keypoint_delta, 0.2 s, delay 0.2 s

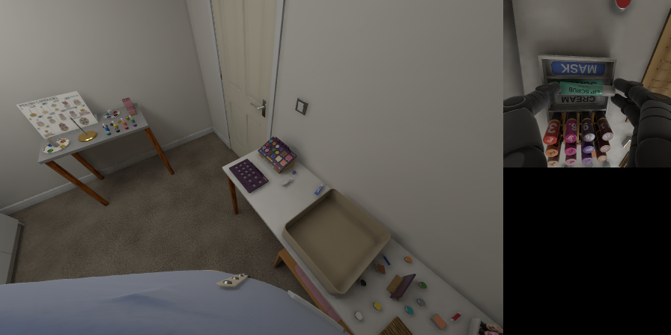R 967 915 -187, -9 99 -8, -76 -12 -64, 92, tips 0 -58 176, 15 55 178, -15 56 178. Base. Camera 968, -1 76 65, 100 1 0

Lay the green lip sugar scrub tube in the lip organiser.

R501502499485498492510500509t500505500i500496500m500495500 B500500500
